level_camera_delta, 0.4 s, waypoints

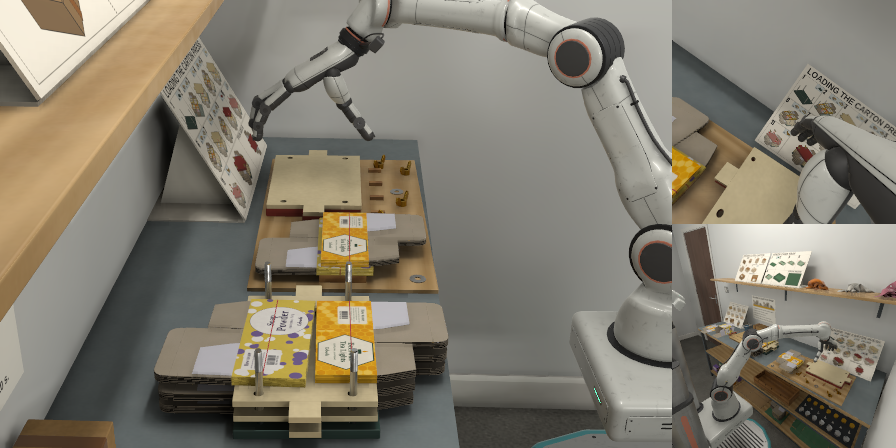R -41 617 1711, 1 100 -6, -100 1 0, 136, tips 21 -42 160, 30 173 159, 6 173 161, -18 174 155, -41 170 127. Base. Camera 759, 0 42 91, 100 -1 0

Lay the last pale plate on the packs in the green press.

R507565559501501500500i500500500m500499500r500500500l500500500 B500500500
